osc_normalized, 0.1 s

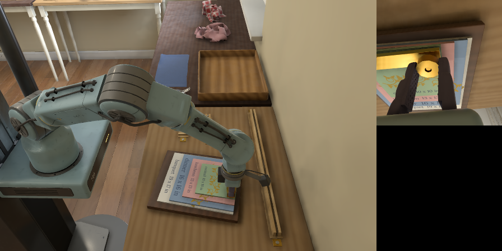R 622 -90 68, 0 0 -100, -5 -100 0, 27. Base. Camera 544 -651 819, -6 75 -65, 100 4 -4

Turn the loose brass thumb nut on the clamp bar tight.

[0.000, 0.000, 0.000, 0.000, 0.000, 0.000, 0.99, 0.000, 0.000, 0.000]
